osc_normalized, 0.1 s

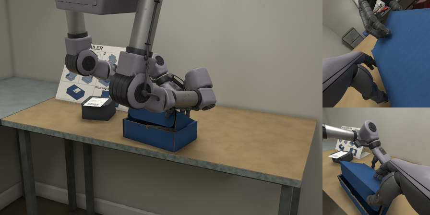R 267 -25 936, -23 47 -85, 82 56 8, 54, tips 15 11 125, 23 80 126, 5 81 125, -11 40 66, -27 38 60. L 373 60 864, 0 0 -100, -23 97 0, 80, tips 15 1 125, 25 -94 125, 5 -94 125, -11 -40 66, -27 -38 59. Base. Camera -715 -1015 1415, 65 69 -32, 73 -69 1

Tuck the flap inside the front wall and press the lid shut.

[-0.001, 0.003, 0.004, 0.000, 0.000, 0.000, 0.19, 0.000, 0.000, 0.000, 0.000, 0.000, 0.000, 0.000, 0.000, 0.000, 0.000, 0.000, 0.000, 0.000, 0.000, 0.000, 0.000, 0.000, 0.000, 0.000, 0.000, 0.000, -0.68, 0.000, 0.000, 0.000, 0.000, 0.000, 0.000, 0.000, 0.000, 0.000, 0.000, 0.000, 0.000, 0.000, 0.000, 0.000, 0.000, 0.000, 0.000]
